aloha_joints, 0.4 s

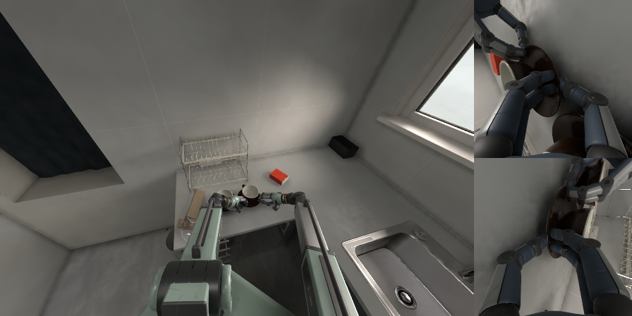R joints -16 66 252 64 -73 -108, 607 211 30, -14 85 -50, -9 49 87, 0, tips 0 -14 144, 12 4 145, -12 2 145. L joints 32 60 22 55 -50 -88, 526 283 28, 62 -35 -70, -67 24 -71, 0, tips 0 13 144, 12 -6 145, -12 -1 144. Torso joints 703. Camera 32 43 891, 65 38 -66, 51 -86 0
[0.550, 1.042, 0.022, 0.966, -0.864, -1.538, 0.00, 0.000, 0.013, 0.144, 0.012, -0.006, 0.145, -0.012, -0.001, 0.144, -0.283, 1.159, 0.252, 1.117, -1.272, -1.893, 0.00, 0.000, -0.014, 0.144, 0.012, 0.004, 0.145, -0.012, 0.002, 0.145, 0.703]

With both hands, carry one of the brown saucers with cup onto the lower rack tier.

[0.550, 1.050, 0.018, 0.961, -0.865, -1.595, 0.00, 0.000, -0.010, 0.131, 0.012, 0.014, 0.134, -0.012, 0.013, 0.136, -0.284, 1.162, 0.252, 1.125, -1.280, -1.956, 0.00, 0.000, 0.011, 0.130, 0.012, -0.012, 0.136, -0.012, -0.016, 0.134, 0.703]
